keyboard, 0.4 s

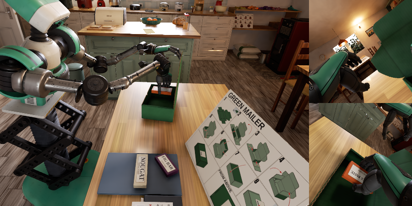R 46 504 966, 0 100 0, 18 0 98, 51, tips 15 13 125, 21 78 126, 4 78 126, -12 78 122, -27 75 109. L 130 400 1136, 68 70 -22, -68 71 19, 65, tips 15 -6 124, 21 -87 126, 4 -87 125, -12 -87 122, -27 -88 110. Base. Camera 1400, 1 52 85, 100 -3 0

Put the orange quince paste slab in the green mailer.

R> a1 f58 x15
